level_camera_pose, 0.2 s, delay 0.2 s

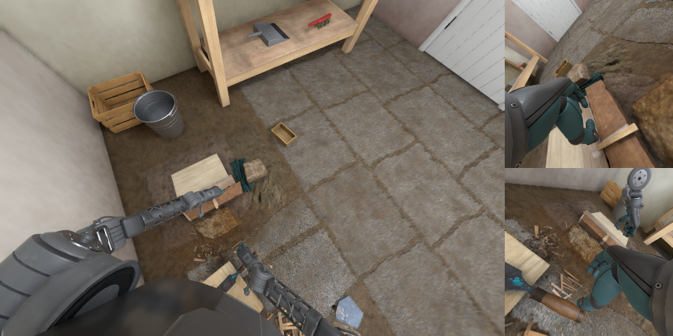R -37 995 -112, 4 100 -4, -66 6 75, 58, tips 15 11 125, 21 83 126, 4 83 125, -12 84 122. L -215 1012 214, -8 99 14, -86 1 -52, 15, tips 17 -25 106, 17 -68 108, 6 -43 75, -10 -40 66. Base. Camera 1155, 0 93 36, 100 0 0
R491749222504600496434506575058t500500500i500500500m500500500r500500500 L446753304492599514414501448015t500500500i500500500m500500500r500500500 B500500500

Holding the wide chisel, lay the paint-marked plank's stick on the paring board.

R490750220504600495430507571057 L447755304492599515413501450016i499500500m500501500
